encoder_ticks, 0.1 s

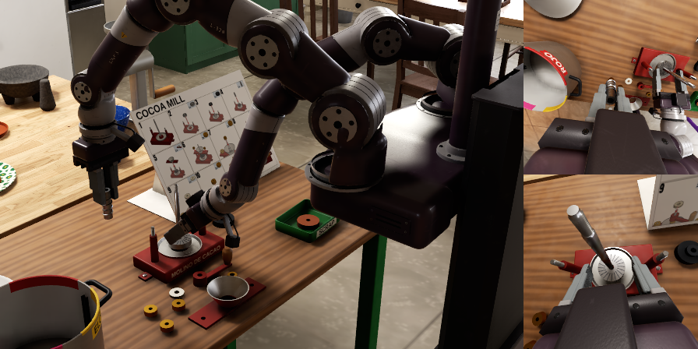R joints -46 74 28 58 60 -32 -24, 518 132 939, 71 7 -70, 9 -100 -1, 72. L joints 18 52 1 87 0 40 -19, 514 336 1117, 0 0 -100, -2 -100 0, 20. Torso joints 939. Base. Camera -499 1088 1786, 57 -69 -45, -77 -64 0
1528,2886,2369,2709,2727,1680,1776,72,2251,2642,2056,3039,2045,2501,1836,20,939,0,0,2048

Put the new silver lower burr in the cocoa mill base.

1513,2773,2427,2800,2702,1657,1825,72,2251,2642,2056,3040,2044,2501,1836,12,939,0,0,2048
